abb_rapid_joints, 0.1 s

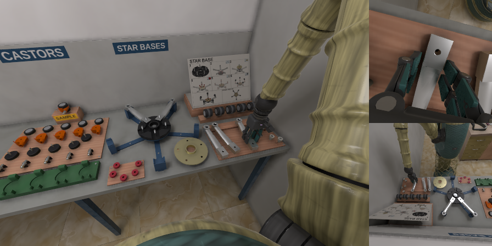R joints 151 26 -33 122 -8 -20 -21, 484 -581 32, 0 0 -100, 23 97 0, 45. Torso joints 576. Base. Head -24 42. Camera 127 -35 624, 68 -30 -66, -40 -91 0
MoveAbsJ [150.6,25.5,-33.4,121.9,-7.9,-20.1,-20.6], vmax, fine, tool0;
g_MoveTo 44.7;
Set_torso [575.9];
Set_base [0.0,0.0,0.0];
Set_head [-23.9,41.5];

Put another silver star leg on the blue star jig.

MoveAbsJ [150.8,25.6,-33.5,122.2,-7.9,-19.6,-20.6], vmax, fine, tool0;
g_MoveTo 19.7;
Set_head [-23.8,41.5];
